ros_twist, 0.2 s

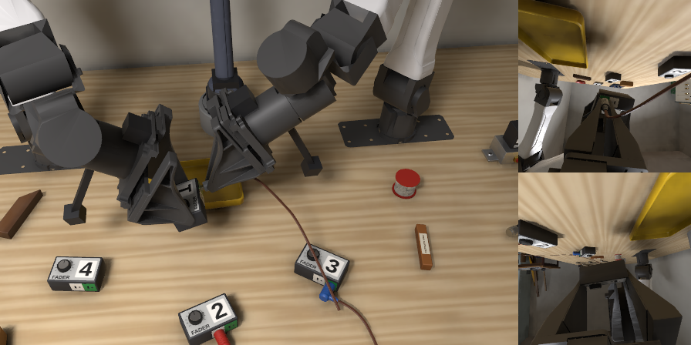R 275 -73 99, -2 84 -54, -99 -8 -9, 64. L 249 -29 104, 13 -85 -51, 99 10 8, 13. Camera 709 -21 593, -69 8 -72, 11 99 0

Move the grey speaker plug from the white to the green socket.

right_twist: {linear: {x: 0.005, y: 0.010, z: 0.013}, angular: {x: 0.07, y: -0.06, z: 0.05}}
right_gripper: {position: 0.054}
left_twist: {linear: {x: 0.007, y: -0.015, z: 0.005}, angular: {x: -0.07, y: -0.06, z: -0.03}}
left_gripper: {position: 0.003}
